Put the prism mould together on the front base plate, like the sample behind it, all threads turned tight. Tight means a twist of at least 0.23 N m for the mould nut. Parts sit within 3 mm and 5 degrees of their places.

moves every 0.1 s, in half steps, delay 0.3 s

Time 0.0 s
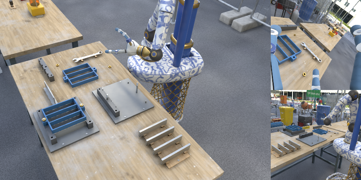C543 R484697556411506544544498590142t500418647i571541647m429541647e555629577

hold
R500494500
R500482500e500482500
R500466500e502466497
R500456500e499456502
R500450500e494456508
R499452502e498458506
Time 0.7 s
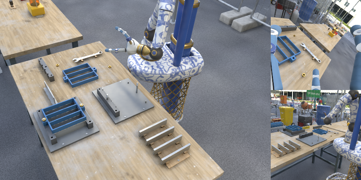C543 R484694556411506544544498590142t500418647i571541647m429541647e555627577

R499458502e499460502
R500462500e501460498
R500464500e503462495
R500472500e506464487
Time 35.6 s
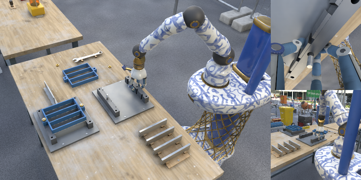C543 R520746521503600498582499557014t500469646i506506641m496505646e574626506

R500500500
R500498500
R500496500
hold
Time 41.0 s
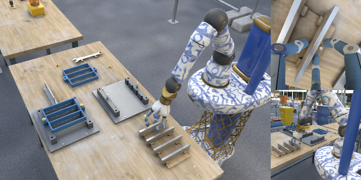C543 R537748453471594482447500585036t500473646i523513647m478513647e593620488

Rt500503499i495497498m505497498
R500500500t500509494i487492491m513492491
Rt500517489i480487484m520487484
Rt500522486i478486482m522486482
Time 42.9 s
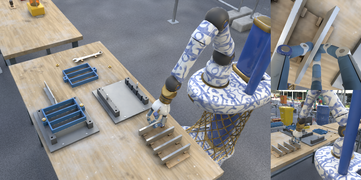C543 R537744453471594482447500585004t500486645i505506642m495506642e594619489

R442460579
R441466580e478494563
R441468580e478498558
R438470584
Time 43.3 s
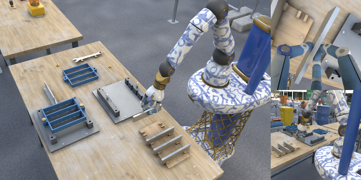C543 R527733466471594482447499585004t500486645i505506642m495506642e595614501

R442474582502498501500
R442476582
R439476582
R438478584
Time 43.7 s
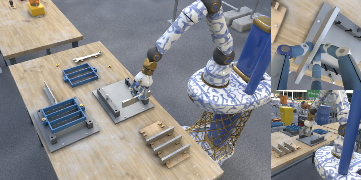C543 R514727485471594483447499585004t500486645i505506642m495506642e590613513

R439482582
R440484585
R441492583500500503500
R449518572
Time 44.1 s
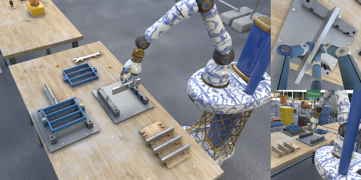C543 R501722504471594483446499584004t500486645i505506642m495506642e585615522

R463544552
R480548528
R494540508
R501522498
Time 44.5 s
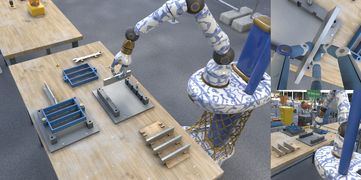C543 R489725521471594484446498584004t500486645i505506642m495506642e577621529

hold
hold
hold
R504504505499500502500
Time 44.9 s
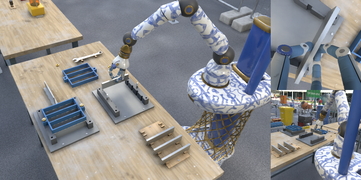C543 R487733523471594484446498584004t500486645i505506642m495506642e572626532

R506512509
R504512508498500503500
R502508504498500503500
R502504501
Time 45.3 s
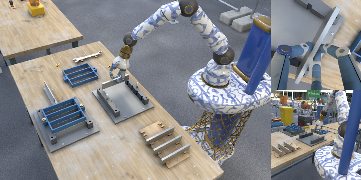C543 R487734524470594483446498584004t500486645i505506642m495506642e572626532

R502500501499500502500
R502500501
R503500502499500502500
R504502501
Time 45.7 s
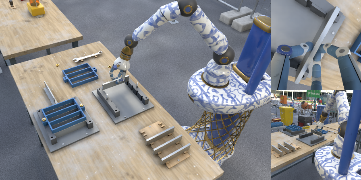C543 R488736524468593482446498584004t500486645i505506642m495506642e571627534

R504500501
R502502501
R500504500501500498500
R500510500502500497500
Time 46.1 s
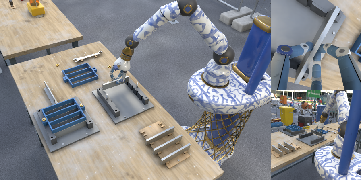C543 R488737525467593482446497584004t500486645i505506642m495506642e571627535

R500516500502500497500
R500522500
R500526500501500498500
R500522500
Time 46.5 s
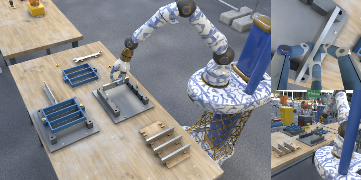C543 R488740525469594483446497584004t500486645i505506642m495506642e570628535

R500518500
R500510500
R500502500
hold
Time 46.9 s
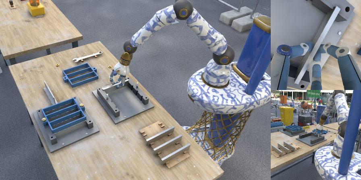C543 R488746525470594484446497584004t500486645i505506642m495506642e567631534

hold
hold
hold
R502498501
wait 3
R500500500t500513493i487491490m513491490
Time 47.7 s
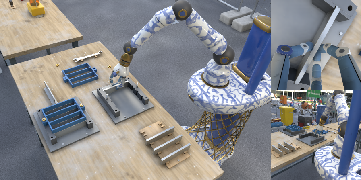C543 R488747525470594484446497584004t500486645i505506642m495506642e566633535

R499500502t500499500i499500500m501500500
Ri501500500m499500500
R499500502t500499500i501501500m499501500
R499500502t500499499i501501499m499501499
Ri502501500m498501500
Rt500492500i510505502m490505502
Rt500490501i512506503m488506503
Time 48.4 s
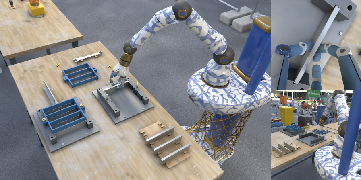C543 R487747525470594484446497584009t500482646i507507643m493507643e566633535

Ri512505503m489505503
R500496500t500498501i508503502m493503502
R501474498m496501501
R503448495m497501501
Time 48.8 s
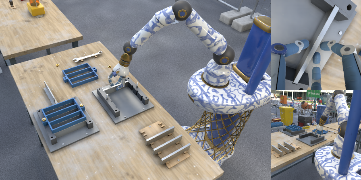C543 R487747525470594484446497584028t500474646i516511645m483511645e566633535

R519430477
R535426454
R551450428i501500500
R562478412500500497500
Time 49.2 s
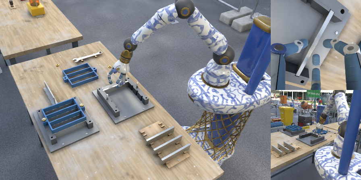C543 R488739524470594484446497584036t500473646i522513646m478513646e569630534

R565492404
R568498404
R567502405
R568504404
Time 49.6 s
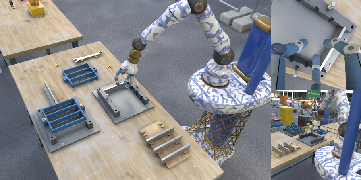C543 R500730507470594483446498584037t500473646i522513646m477513647e579619525

R567508405
R567510405498500499500
R567512405
R567514405
